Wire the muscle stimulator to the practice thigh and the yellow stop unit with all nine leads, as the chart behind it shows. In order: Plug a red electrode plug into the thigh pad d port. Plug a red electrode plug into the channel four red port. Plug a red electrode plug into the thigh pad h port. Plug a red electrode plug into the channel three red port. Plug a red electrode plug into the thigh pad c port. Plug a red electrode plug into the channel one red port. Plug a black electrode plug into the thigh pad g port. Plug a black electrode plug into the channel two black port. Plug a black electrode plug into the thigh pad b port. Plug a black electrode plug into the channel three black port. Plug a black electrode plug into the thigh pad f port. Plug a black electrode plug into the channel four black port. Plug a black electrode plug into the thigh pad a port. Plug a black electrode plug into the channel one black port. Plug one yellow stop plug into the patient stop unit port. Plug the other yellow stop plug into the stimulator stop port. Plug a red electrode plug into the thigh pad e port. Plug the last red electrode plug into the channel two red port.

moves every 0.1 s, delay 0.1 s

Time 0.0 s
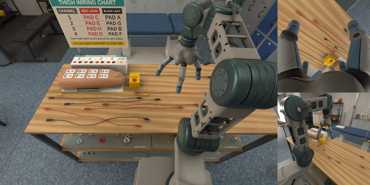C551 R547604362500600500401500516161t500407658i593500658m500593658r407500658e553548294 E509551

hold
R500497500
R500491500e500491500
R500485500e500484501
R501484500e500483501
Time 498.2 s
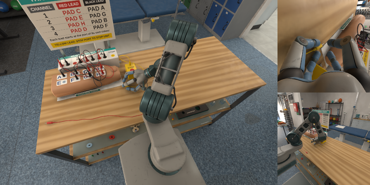C556 R481669380420560499456443570035t500473658i527500657m500527658r473500657e539568358 E482556

R500507500t500505500i496500500m500495500r504500500
R500509501r503500501
R499509501t500503501i496500501m500495500r502500502
R499507500t500501501i496500500m500495500r495500502
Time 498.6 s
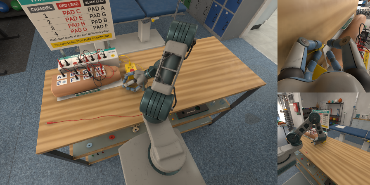C556 R481671381420560499457443570022t500482656i524500657m500523658r481500655e540570359 E482556

Ri495500500
Ri497500498m500497498r499500500
Rt500501499i495500497m500495497r502500500
hold
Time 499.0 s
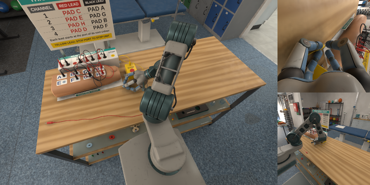C556 R481671381420560499456443569017t500483656i520500657m500519657r482500655e540570359 E482556

hold
hold
R499502500
R499498500r502500500
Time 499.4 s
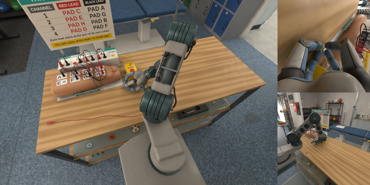C556 R481671381420560499457443570013t500484655i517500655m500515655r482500655e540570359 E482556

R499493499
R499489499
R500484500500500500500t500501500i501500501m500501501r501500500
R500483500
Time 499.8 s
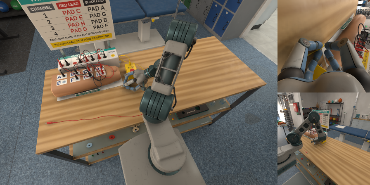C556 R481669380420560499456443570014t500482656i517500655m500515655r481500656e539568357 E482556

R500489500
Rr502500499
hold
R500500500
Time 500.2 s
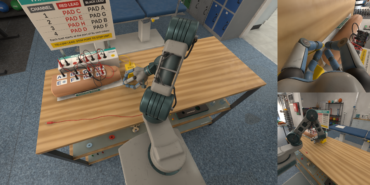C556 R481664381420560499456444570015t500482656i518500656m500516656r481500656e538564354 E482556

R500497500
R500482500502499500500
R500464500505499499500
R500452500508498498500
